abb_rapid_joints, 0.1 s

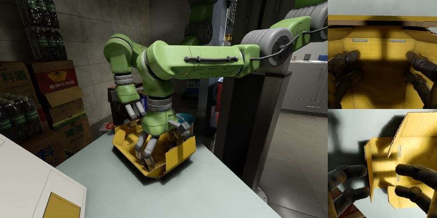R joints -7 6 28 73 135 135 45, 520 -122 44, 1 9 -100, -5 99 9, 38, tips 19 -28 128, 18 26 129, -18 26 129, -18 -27 128. L joints -18 -1 57 35 144 112 -15, 516 49 16, 0 0 -100, 100 5 0, 74, tips 18 46 147, 18 -44 146, -18 -44 146, -18 46 146. Torso joints 757. Base. Camera 722 330 304, -57 -73 -38, -78 62 -2
T_ROB_R: MoveAbsJ [-6.7,6.5,27.7,73.0,135.3,134.9,44.9], vmax, fine, tool0;
T_ROB_R: g_MoveTo 38.0;
T_ROB_R: Set_thumb [18.5,-28.0,127.7];
T_ROB_R: Set_index [18.4,26.0,129.4];
T_ROB_R: Set_middle [-18.4,26.3,129.4];
T_ROB_R: Set_ring [-18.4,-27.0,127.6];
T_ROB_L: MoveAbsJ [-18.5,-0.7,57.1,35.4,143.5,112.3,-15.5], vmax, fine, tool0;
T_ROB_L: g_MoveTo 74.0;
T_ROB_L: Set_thumb [18.4,45.6,146.8];
T_ROB_L: Set_index [18.4,-44.4,146.4];
T_ROB_L: Set_middle [-18.4,-43.9,146.5];
T_ROB_L: Set_ring [-18.4,46.3,146.5];
Set_torso [757.1];
Set_base [0.0,0.0,0.0];

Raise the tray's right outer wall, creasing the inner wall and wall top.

T_ROB_R: MoveAbsJ [-6.7,7.1,26.9,72.4,136.5,134.3,45.4], vmax, fine, tool0;
T_ROB_R: g_MoveTo 41.3;
T_ROB_R: Set_thumb [18.5,-29.1,130.7];
T_ROB_R: Set_index [18.4,28.6,130.1];
T_ROB_R: Set_middle [-18.4,27.6,130.0];
T_ROB_R: Set_ring [-18.4,-28.2,130.2];
T_ROB_L: MoveAbsJ [-18.4,-0.6,54.8,35.6,144.8,109.4,-13.8], vmax, fine, tool0;
T_ROB_L: g_MoveTo 74.7;
T_ROB_L: Set_thumb [18.4,49.5,145.8];
T_ROB_L: Set_index [18.4,-41.1,147.6];
T_ROB_L: Set_middle [-18.4,-43.9,147.5];
T_ROB_L: Set_ring [-18.4,48.9,147.6];
Set_torso [755.4];
Set_base [0.1,-0.2,0.0];
